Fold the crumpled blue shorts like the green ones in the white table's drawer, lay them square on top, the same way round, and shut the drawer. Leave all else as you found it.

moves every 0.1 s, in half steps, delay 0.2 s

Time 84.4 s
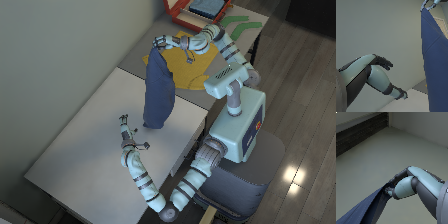C559 R471798516412547502453412501000t515534603i517547606m504544604e546837573 L438860453514558580554564445071t513502605i518419605m503419605e483886355

hold
hold
hold
hold
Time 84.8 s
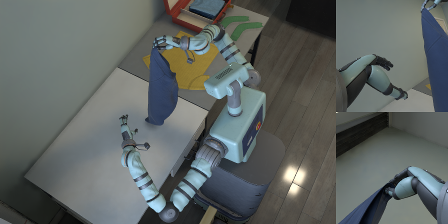C559 R471798516412547502453412501000t515534603i517547606m504544604e546837573 L438860453514558580554564445071t513502605i518419605m503419605e483886355

hold
hold
hold
hold
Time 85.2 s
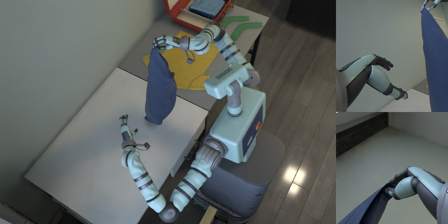C559 R471798516412547502453412501000t515534603i517547606m504544604e546837573 L438860453514558580554564445071t513502605i518419605m503419605e483886355

hold
hold
hold
hold
